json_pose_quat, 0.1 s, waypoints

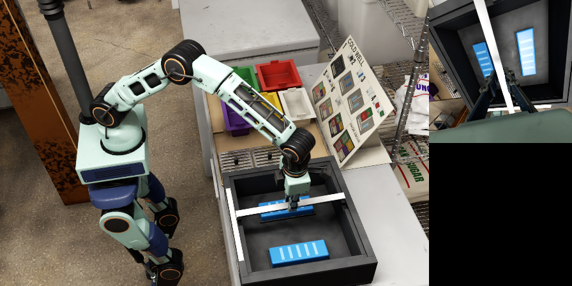R 514 -319 172, 0 14 -99, 2 -99 -14, 19. Base. Camera 290 -1151 1316, 2 70 -72, 99 -12 -9
{"arm": {"position": [0.514, -0.319, 0.172], "rotation": [0.068, -0.998, -0.010, 0.001], "gripper": 0.019}, "base": [0.000, 0.000, 0.000]}

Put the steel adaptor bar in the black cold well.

{"arm": {"position": [0.516, -0.326, 0.164], "rotation": [0.065, -0.998, -0.002, -0.001], "gripper": 0.000}}
